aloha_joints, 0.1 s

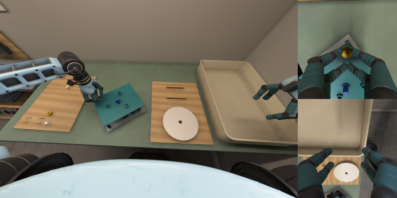R joints 131 102 -105 124 -83 115 24, 315 -422 1038, 0 -1 -100, -100 -1 0, 63, tips 19 -40 131, 19 40 131, -19 40 131, -19 -40 131. L joints 111 71 -119 117 -88 79 42, 414 296 900, 0 0 -100, 100 -5 0, 19, tips 19 17 131, 19 -18 131, -19 -6 128, -19 7 128. Torso joints 664. Base. Camera 123 2 1351, 55 2 -84, 4 -100 0
[1.940, 1.232, -2.085, 2.047, -1.535, 1.370, 0.732, 0.17, 0.019, 0.017, 0.131, 0.019, -0.018, 0.131, -0.019, -0.006, 0.128, -0.019, 0.007, 0.128, 2.288, 1.776, -1.839, 2.165, -1.442, 2.010, 0.425, 0.57, 0.019, -0.040, 0.131, 0.019, 0.040, 0.131, -0.019, 0.040, 0.131, -0.019, -0.040, 0.131, 0.664, 0.000, 0.000, 0.000]

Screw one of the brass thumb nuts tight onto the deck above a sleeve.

[1.949, 1.273, -2.089, 2.086, -1.550, 1.386, 0.098, 0.03, 0.019, 0.007, 0.127, 0.019, -0.001, 0.124, -0.019, -0.002, 0.126, -0.019, 0.002, 0.126, 2.290, 1.773, -1.838, 2.164, -1.439, 2.011, 0.426, 0.57, 0.019, -0.041, 0.131, 0.019, 0.040, 0.131, -0.019, 0.041, 0.131, -0.019, -0.040, 0.131, 0.663, 0.000, 0.000, 0.000]
